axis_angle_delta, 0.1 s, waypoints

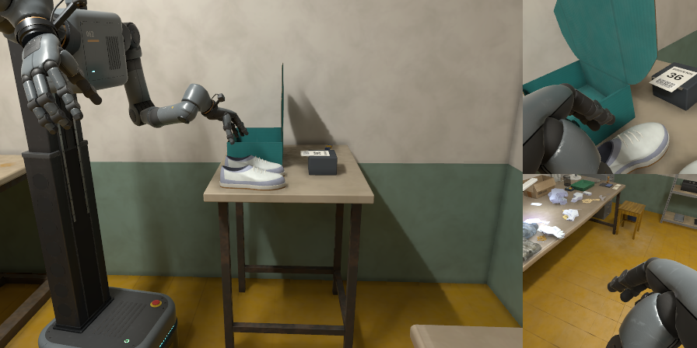R 486 -630 1214, 45 21 -87, 25 -96 -10, 96, tips 17 -13 122, 29 106 123, 6 107 125, -18 107 121. L 510 195 978, 42 2 -91, -16 -98 -10, 87, tips 17 4 124, 28 -96 126, 6 -102 125, -17 -100 121. Base. Camera 941 -1246 1318, -22 93 -31, 97 23 -1

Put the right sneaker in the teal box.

right position: 0.0 0.0 0.0; rotation: -0.14 -0.97 0.18 0.5; thumb: 0.0 0.0 0.0; index: 0.0 0.0 0.0; middle: 0.0 0.0 0.0; ring: 0.0 0.0 0.0
left position: 1.0 -1.7 -2.0; rotation: -0.36 0.17 0.92 5.1; gripper: 7.9; thumb: 0.0 -0.4 0.1; index: 0.0 -0.2 -0.1; middle: 0.0 0.3 0.0; ring: 0.0 0.1 0.0
base: 0.0 0.0 0.0
